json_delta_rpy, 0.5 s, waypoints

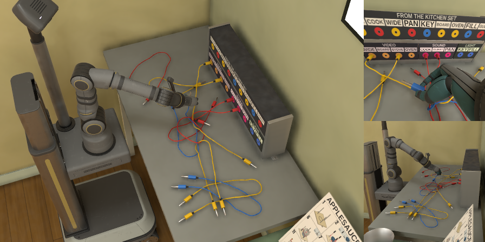R 469 -69 88, 17 60 -78, 88 -44 -15, 3, tips 13 28 104, 13 50 105, 5 37 54. Base. Camera 3 -1335 1580, 20 61 -77, 94 -34 -2

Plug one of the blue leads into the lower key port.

{"arm": {"position": {"x": 56.2, "y": -137.6, "z": 0.0}, "rotation": {"roll": 4.5, "pitch": 8.6, "yaw": -37.0}, "grip": 0.01, "thumb": {"thumb_x": 0.4, "thumb_y": 13.4, "thumb_z": -5.1}, "index": {"index_x": 1.8, "index_y": -13.2, "index_z": -5.1}, "middle": {"middle_x": 0.0, "middle_y": 1.0, "middle_z": -1.0}}, "base": {"forward": 0.1, "left": 0.8, "turn_left": 0.0}}
